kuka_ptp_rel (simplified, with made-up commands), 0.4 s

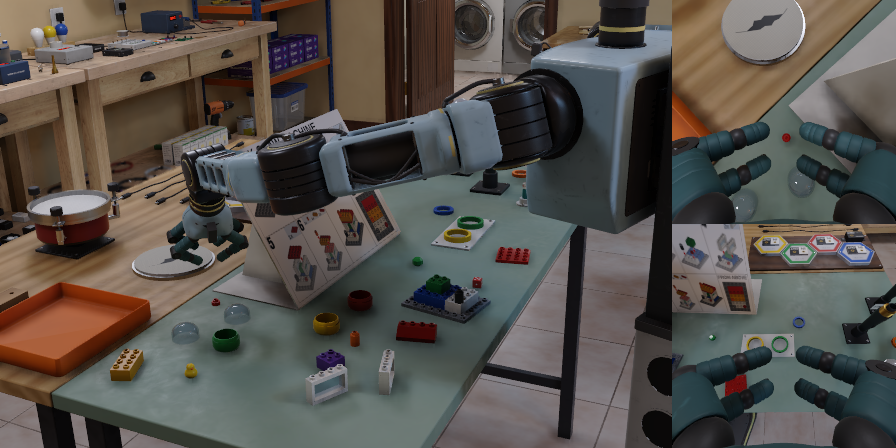R joints 88 109 -86 134 -93 47 -82, 442 -354 257, 66 23 -72, 32 -95 -1, 20, tips 19 -18 109, 19 18 109, -19 18 109, -19 -18 109. L joints 73 48 -83 65 -92 52 -102, 652 310 91, 41 -21 -89, -45 -89 1, 25, tips 19 21 109, 19 -20 109, -19 -20 109, -19 20 109. Torso joints 697. Base. Camera -533 1118 669, 68 -65 -35, -70 -71 -4

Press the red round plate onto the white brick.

R: PTP_REL {A1 0.19, A2 0.19, A3 -0.18, A4 0.08, A5 -0.13, A6 0.05, A7 -0.07}
R: GRIP(19.8)
L: PTP_REL {A1 -1.97, A2 -4.86, A3 -0.34, A4 -6.28, A5 0.11, A6 -1.96, A7 -1.92}
L: GRIP(25.1)
